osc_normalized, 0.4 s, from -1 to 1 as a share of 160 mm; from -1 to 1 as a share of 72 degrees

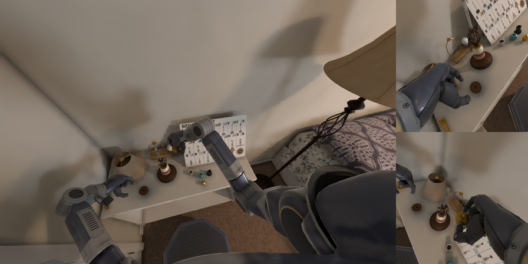R 474 10 271, -15 23 -96, 84 54 0, 20, tips 17 22 107, 17 70 108, 7 45 63, -10 43 56, -22 41 51. L 383 272 142, -8 -19 -98, -91 42 0, 26, tips 15 -18 124, 15 -76 126, 6 -44 74, -10 -40 66, -21 -39 60. Base. Camera 108 -17 831, 62 -15 -77, -23 -97 0

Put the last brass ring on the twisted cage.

[0.110, 0.376, 0.213, 0.001, 0.005, 0.031, 0.89, 0.000, 0.008, -0.001, 0.001, -0.009, 0.000, 0.000, 0.000, 0.000, 0.000, 0.000, 0.000, 0.000, 0.000, 0.000, 0.000, 0.002, -0.001, 0.000, 0.000, 0.000, 0.45, 0.000, 0.000, 0.000, 0.000, 0.000, 0.000, 0.000, 0.000, 0.000, 0.000, 0.000, 0.000, 0.000, 0.000, 0.000, 0.000, 0.000, 0.000]
